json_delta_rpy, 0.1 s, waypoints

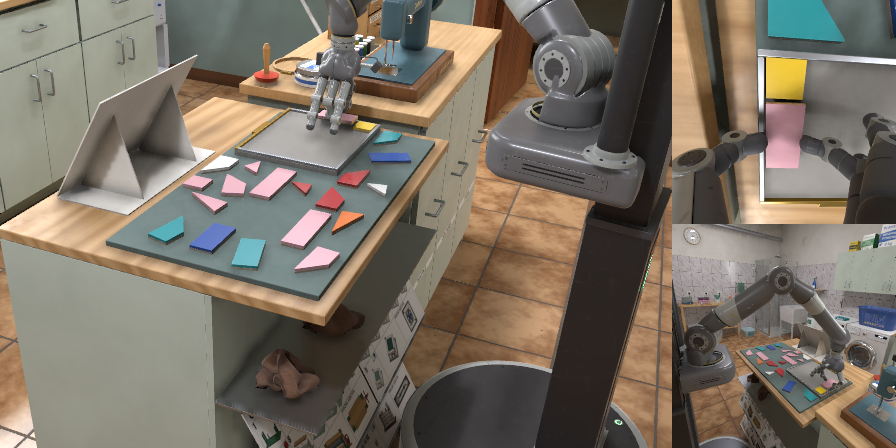R 646 -179 49, 0 4 -100, -13 99 4, 38, tips 0 -32 158, 30 108 169, 0 29 160, -30 109 169. Base. Camera -215 1496 756, 40 -78 -48, -88 -48 5

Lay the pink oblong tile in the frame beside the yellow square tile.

{"arm": {"position": {"x": 0.2, "y": -0.4, "z": -9.3}, "rotation": {"roll": 0.0, "pitch": -0.1, "yaw": 0.0}, "grip": 0.16, "thumb": {"thumb_x": 0.0, "thumb_y": 3.5, "thumb_z": -1.1}, "index": {"index_x": 0.0, "index_y": -0.3, "index_z": 0.2}, "middle": {"middle_x": 0.0, "middle_y": -4.1, "middle_z": -0.9}, "ring": {"ring_x": 0.0, "ring_y": 0.1, "ring_z": -0.1}}, "base": {"forward": 0.5, "left": 0.0, "turn_left": 0.0}}
